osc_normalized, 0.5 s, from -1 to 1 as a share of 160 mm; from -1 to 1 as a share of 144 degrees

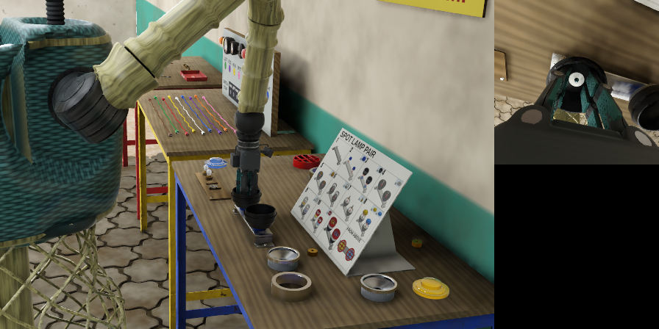R 558 -68 73, 0 1 -100, -22 -97 -1, 29. Base. Camera -313 -1633 751, 46 83 -31, 88 -48 3

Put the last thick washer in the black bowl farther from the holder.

[0.001, 0.056, 0.311, 0.000, 0.000, 0.000, 0.48, 0.000, 0.000, 0.000]
